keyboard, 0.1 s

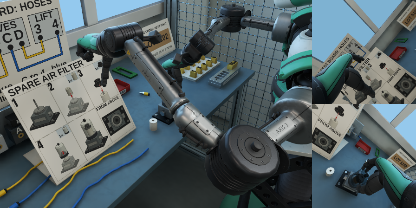R 42 507 845, -3 100 0, -76 -2 64, 50, tips 15 14 125, 24 81 126, 6 78 126, -10 40 66, -22 39 60. L -173 337 681, -34 90 26, 47 40 -79, 96, tips 15 12 123, 24 -105 124, 6 -106 125, -10 -40 67, -22 -39 60. Base. Camera 627, -1 56 83, 100 1 0

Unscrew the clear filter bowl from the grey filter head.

R> x16 thumb 0 -4 0 index 0 -2 0 middle 0 3 -1
